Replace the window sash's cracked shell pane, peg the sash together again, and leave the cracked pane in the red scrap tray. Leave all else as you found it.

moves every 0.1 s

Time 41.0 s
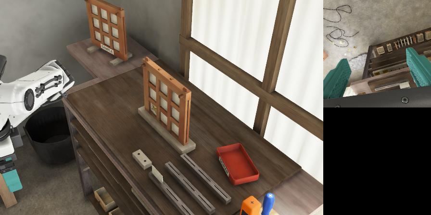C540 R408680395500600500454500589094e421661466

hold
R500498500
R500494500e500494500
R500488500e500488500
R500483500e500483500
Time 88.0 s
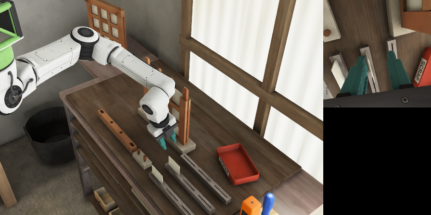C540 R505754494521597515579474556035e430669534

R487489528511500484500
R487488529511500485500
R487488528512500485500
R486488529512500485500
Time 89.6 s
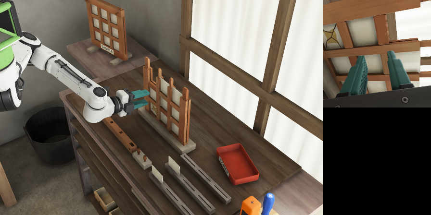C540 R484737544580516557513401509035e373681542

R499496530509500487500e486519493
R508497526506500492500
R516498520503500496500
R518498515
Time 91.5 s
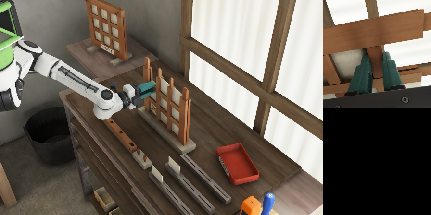C540 R491736558581500558500400500021e374688541

Re476533484
Re475538479
Re478538477
Re481537476
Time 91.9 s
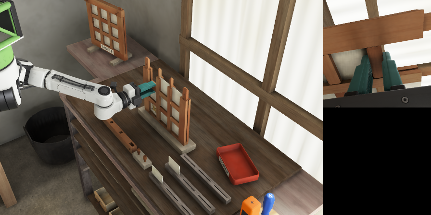C540 R491736558581500558500400500021e365702533

Re484536474
Re488535473
Re491533473
Re494531473
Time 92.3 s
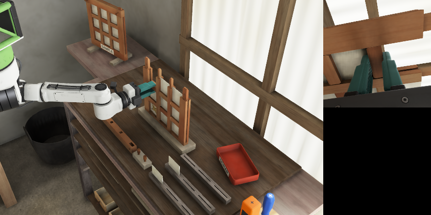C540 R491736558581500558500400500021e360717522

Re496528473
Re498526474
Re500524475
R499498500e501520478
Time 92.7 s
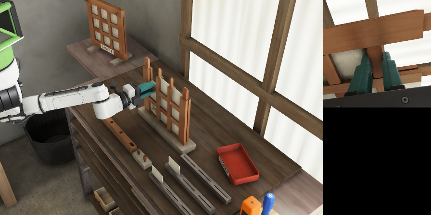C540 R491736558581500558500400500021e359728511

R499492500e501511487
R500484499e500499500
R500478499e498491510
R500476500e498487515
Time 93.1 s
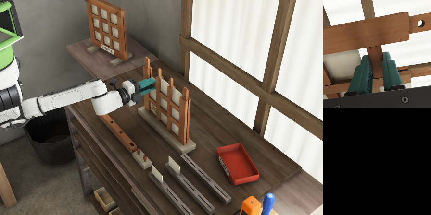C540 R491731558581500558500400500021e359729510

R500474500e498486515
R500473500e499485515
R500474499e499486514
R500475499e499486514
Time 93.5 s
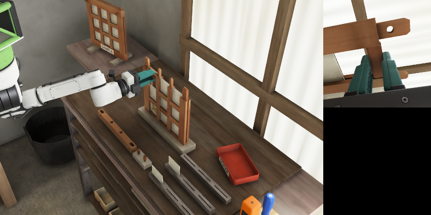C540 R491721558581500558500400500021e359723516

R499474499e499485513
R497475498e497486511
R490481493e490491504
R482490487500500501500e483495497
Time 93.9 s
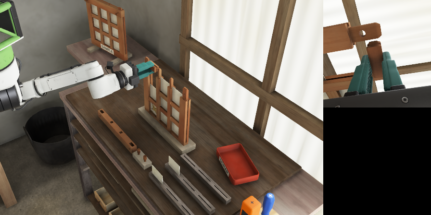C540 R489710557581500558500400500021e357717520

R479501484498500504500e479493497
R482511482494500508500e482487502
R489520486491500512500
R495525490490500514500
